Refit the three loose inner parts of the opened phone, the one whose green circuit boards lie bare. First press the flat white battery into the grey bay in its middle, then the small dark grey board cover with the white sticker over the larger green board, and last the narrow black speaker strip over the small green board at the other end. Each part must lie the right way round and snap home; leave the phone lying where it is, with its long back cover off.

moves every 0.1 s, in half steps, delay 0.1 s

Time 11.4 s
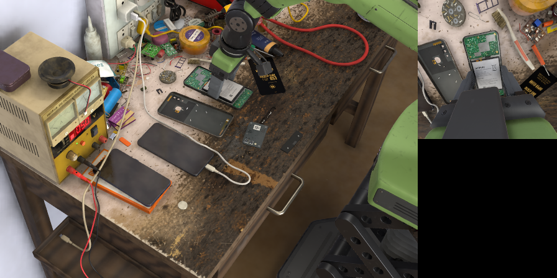C551 R521749493486599509552500586061e564644459

hold
hold
R500496500
R498496502502500500500
hold
hold
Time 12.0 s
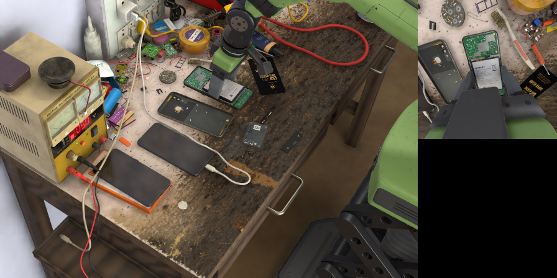C551 R521749493485598509552500585061e564644459

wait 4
R504498500
hold
hold
hold
R502498500500498500510
R502498500500498500505
R504496500500500500500
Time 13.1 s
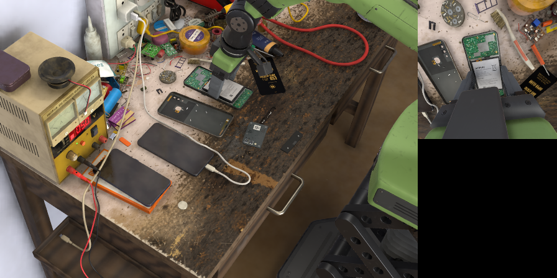C551 R521749493485598509552500586061e564644459

hold
hold
hold
R502496500
R502492500
R502490500
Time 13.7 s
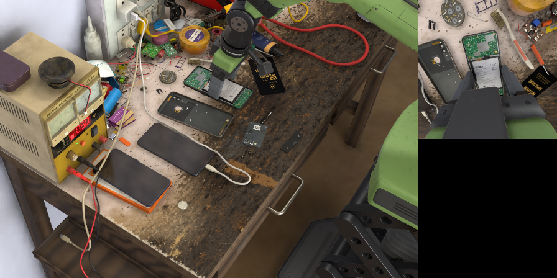C551 R521749493485598509552500586066e565643459

hold
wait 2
R502496500500500500460
R502496500500500500460
R502498500500500500460
R502498500
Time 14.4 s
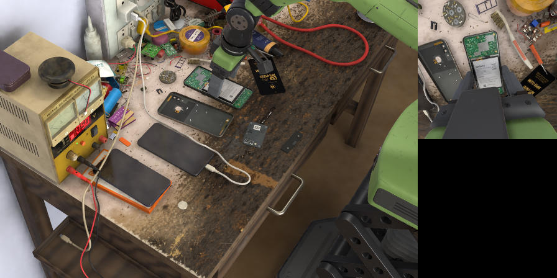C551 R521748493485599509552500586063e565643459

R502498500500500500462
hold
hold
hold
hold
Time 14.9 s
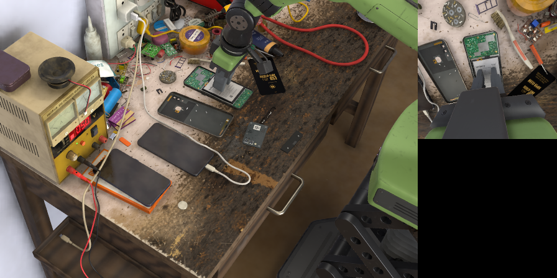C551 R521748493486599509552500586018e565643459

hold
R500498502
R494502504
R494506504
R498508502
hold
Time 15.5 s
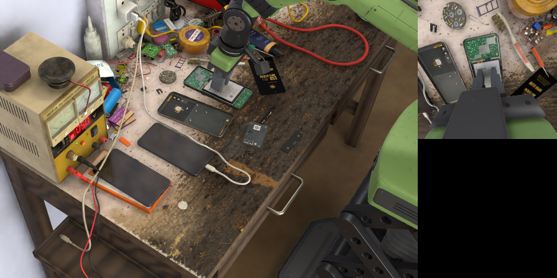C551 R520749493486599509552500586018e564645460

R502504500
hold
hold
R504492498500498502540
R507478490500496502540
R515468473500494500540
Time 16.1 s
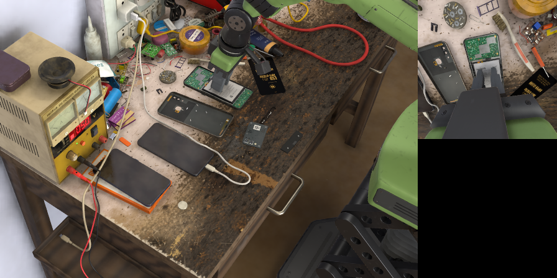C551 R520747493485598509550500586018e565643459

R529466449500490500540
R540476430500488500540
R549488416500486500540
R551498411500486500536e505464446
R551502413500486500500e503472448
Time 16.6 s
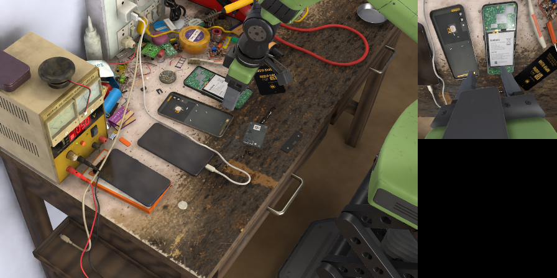C551 R529743476484598507541500591058e567632450

R542508426498488500500e500484460
R533512442498490498500e497494472
R522512463500492498500
R513508479500494500500
R509504490
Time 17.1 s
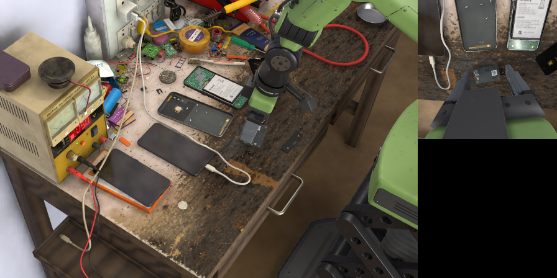C551 R538746459483598506532500595080e567628440

hold
hold
hold
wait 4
R500504500500500500496
R500512500
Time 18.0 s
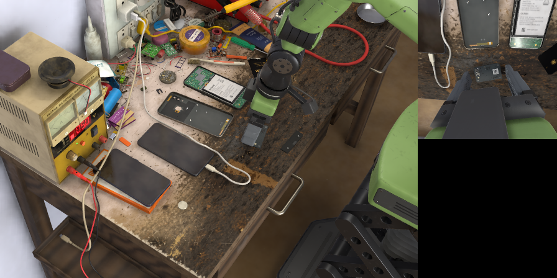C551 R538747459484599505532500595080e566629440

R500516500
R500514500
R500510500
R502504500
R502502500
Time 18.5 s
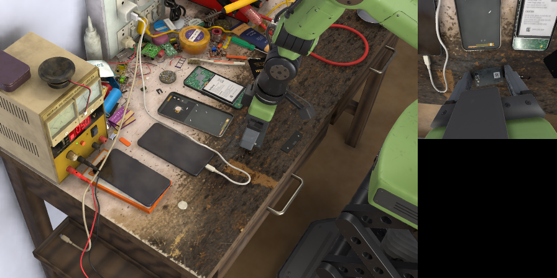C551 R537750459484599505532500595076e565632440

hold
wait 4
R502496500500498500488
hold
hold
hold
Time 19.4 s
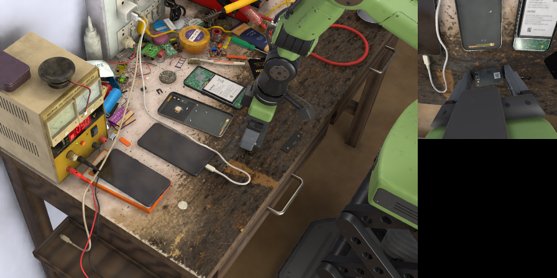C551 R537750459484599505531500595076e564632440

hold
hold
R502498500500500500495
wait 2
R502488502500502502500
R500478508500504502500
R491468520500506500500
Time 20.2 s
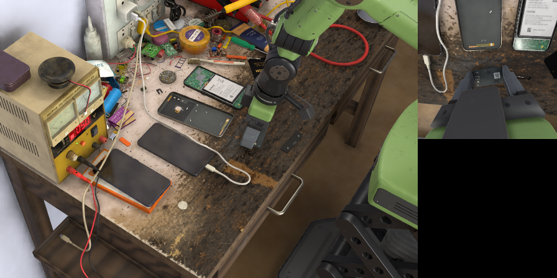C551 R537750459483598505531500595066e565631440

R478462533500506500500
R463470552500508500500
R450482567500510500500
R446492573500510500500
R446496575500510502500
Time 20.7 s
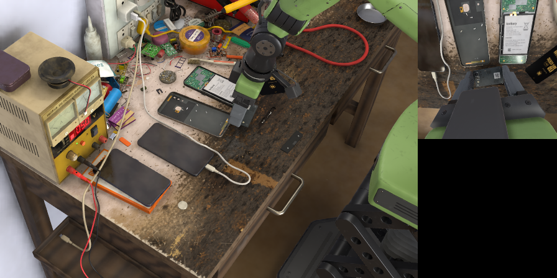C551 R528743472484599506539500592066e566632448

R448498575500510502500
R448498575500510502500
R446502573500510502500
R448506569502508502500
R459510560502508502500
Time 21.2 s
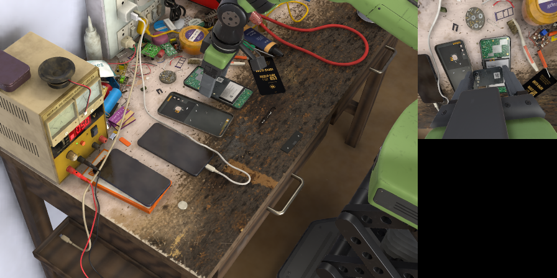C551 R514743490485599507547501589066e564643458

R470514544500508502500
R483512527500506502500
R491506514
R498500504
hold
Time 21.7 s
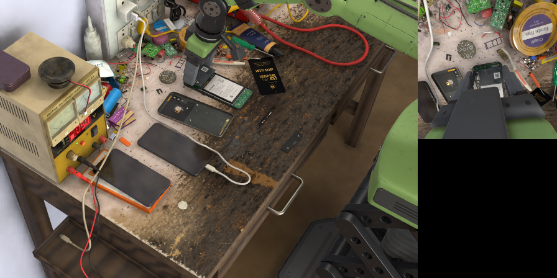C551 R506747501485598508551501586066e563656466

R502498500
hold
R502498500
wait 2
R502496500500502500500
hold
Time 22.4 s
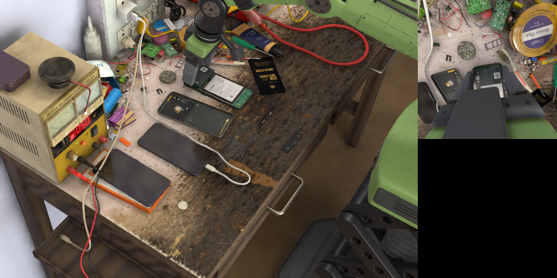C551 R506747501485598509552500585066e563657466

hold
hold
R500504502
R498508502
R500508502
R502504500
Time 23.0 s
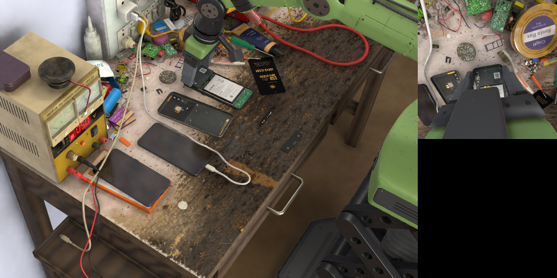C551 R506748501485598509552500585066e563659466

hold
hold
hold
R502498500500500498510
R502498500500500498506
R504498500
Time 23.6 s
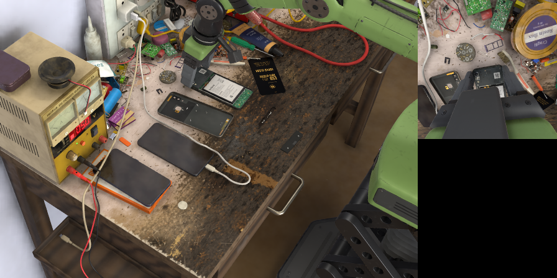C551 R506749501486599509552500585066e563659466

hold
hold
hold
R502494500
R502490500
R502490500
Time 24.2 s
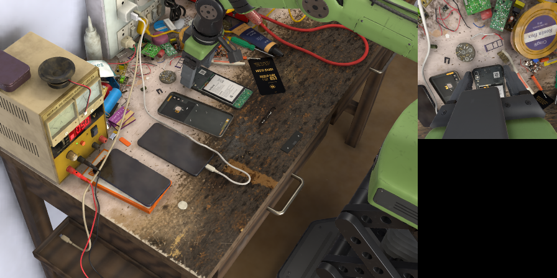C551 R506748501486599509552500585072e563659466

hold
hold
R502496500500500502460
R502496500500500502460
R504496500500500500460
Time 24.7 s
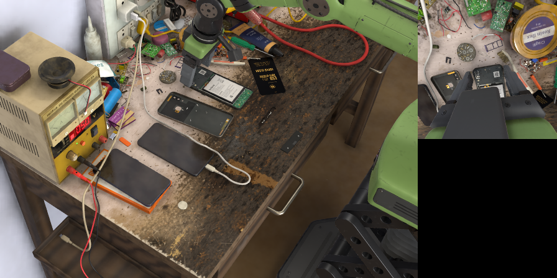C551 R506748501485598509552500585072e563658466

hold
R502498500500500500460
R502498500500500500469
hold
hold
